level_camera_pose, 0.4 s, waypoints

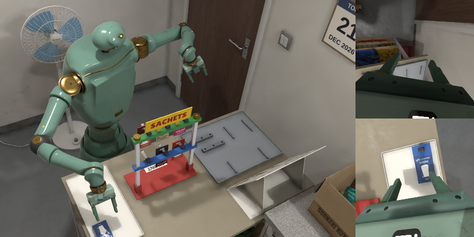R -215 1457 865, 24 89 -39, -86 0 -52, 75. L 207 1317 1680, 40 90 14, 85 -43 30, 77. Base. Camera 1543, 5 70 71, 100 -7 0
R446864466524589461414500448075 L552829670540590514585457530077 B500500500

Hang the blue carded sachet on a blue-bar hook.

R447871449518594470414500448075
